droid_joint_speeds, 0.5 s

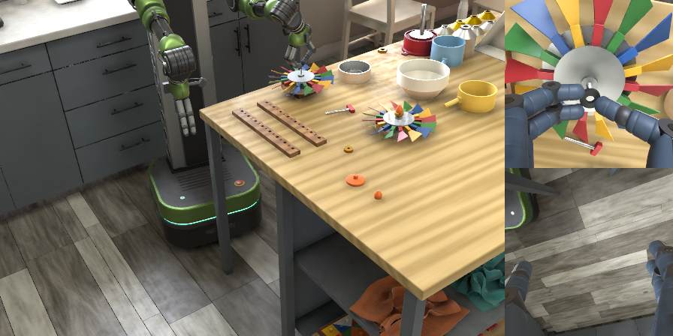R joints -4 55 21 3 -115 5, 660 -172 931, 0 0 -100, 100 0 0, 126, tips 0 -75 146, 12 74 147, -12 74 147. L joints 6 -3 107 -41 -107 -92, 422 327 909, 0 0 -100, -27 96 0, 9, tips 0 14 128, 12 -13 131, -12 -11 130. Torso joints 722. Base. Camera 2226 -456 1810, -79 25 -56, 34 94 -6

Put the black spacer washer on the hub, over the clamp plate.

[0.00, 0.00, 0.00, 0.00, 0.00, 0.00, 0.00, 0.000, 0.000, 0.000, 0.000, 0.000, 0.000, 0.000, 0.000, 0.000, 0.00, 0.00, -0.01, 0.00, 0.01, -0.01, 1.00, 0.000, -0.002, -0.002, 0.000, 0.000, 0.000, 0.000, 0.000, 0.000, 0.000, 0.000, 0.000, 0.000]
